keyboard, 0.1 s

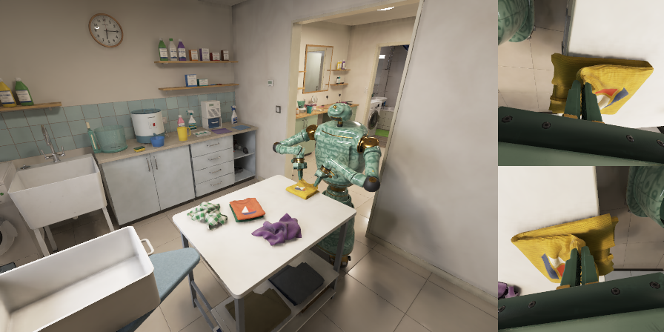R 376 776 1543, 3 93 -36, 76 21 61, 4. L 465 775 1443, -35 93 11, -76 -21 -61, 4. Base. Camera 1637, -1 40 92, 100 2 0

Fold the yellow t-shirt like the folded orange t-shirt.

R> f7 w1 x2 L> d1 f7 x4
